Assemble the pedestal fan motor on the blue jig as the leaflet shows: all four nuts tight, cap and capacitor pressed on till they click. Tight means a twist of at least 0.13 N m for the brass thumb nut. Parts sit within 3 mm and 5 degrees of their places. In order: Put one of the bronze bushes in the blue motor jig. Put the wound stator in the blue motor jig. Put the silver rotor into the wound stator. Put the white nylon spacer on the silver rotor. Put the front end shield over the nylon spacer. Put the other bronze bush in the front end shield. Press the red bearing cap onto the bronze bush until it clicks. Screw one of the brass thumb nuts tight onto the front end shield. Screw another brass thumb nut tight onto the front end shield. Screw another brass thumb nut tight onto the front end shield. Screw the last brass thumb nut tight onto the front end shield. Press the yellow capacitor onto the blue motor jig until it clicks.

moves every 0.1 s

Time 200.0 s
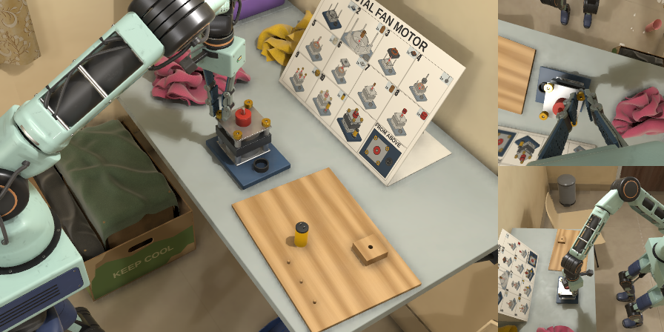C546 R484743523500600502417499556017e474631445

R500501500500558500500
R500501500499558500500
R500501500499559500500
R500501500500560500500
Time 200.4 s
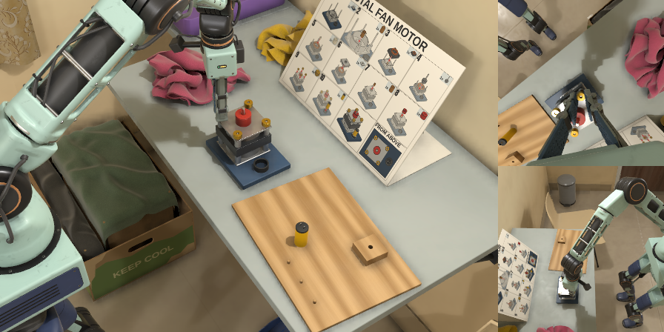C546 R484744523501600501491499600017e467625450

R500501500500559500500
R500501500500559500500e487494510
R500501500500558500500
R500501500500559501500
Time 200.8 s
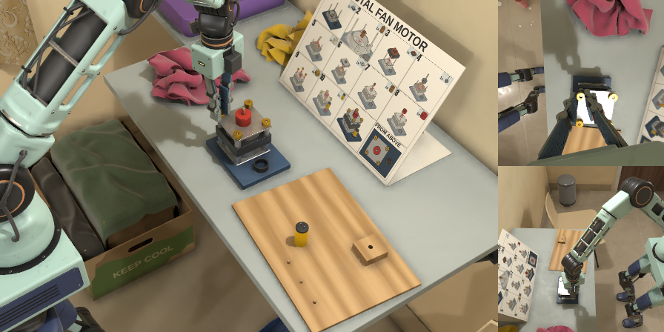C546 R484744522501600501572499569017e461622454

R500501500500559501500
R500501500500558500500
R500501500499559500500
R500501500499559500500
